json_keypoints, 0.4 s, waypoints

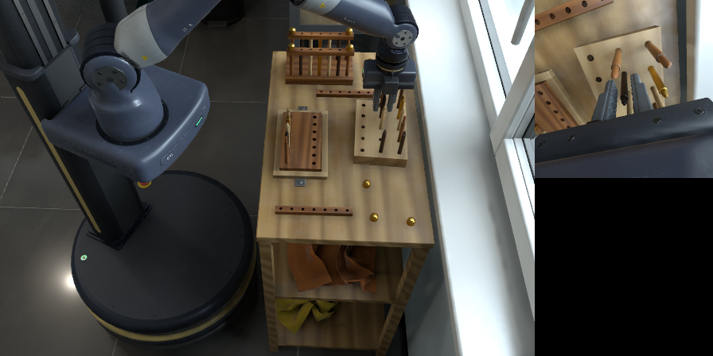R 542 320 71, 0 -1 -100, 91 41 0, 22. Base. Camera 749 -577 992, -31 51 -80, 88 47 -4
{"arm": {"points": [542.2, 320.8, 190.5, 523.3, 311.5, 70.6, 561.3, 328.8, 70.5]}, "base": [0.0, 0.0, 0.000]}

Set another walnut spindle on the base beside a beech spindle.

{"arm": {"points": [541.8, 320.2, 191.4, 533.3, 316.0, 71.4, 551.5, 324.3, 71.5]}, "base": [-0.1, 0.1, 0.000]}
